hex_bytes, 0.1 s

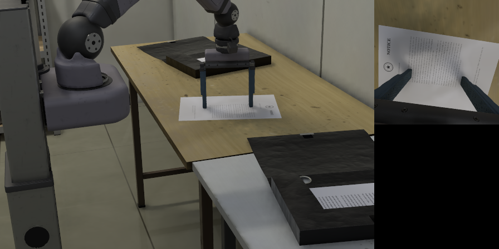R 100 636 1783, 0 100 1, -100 0 2, 128. Camera 648, -1 37 93, 100 4 0

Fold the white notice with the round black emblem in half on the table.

7F38058007E780D802144
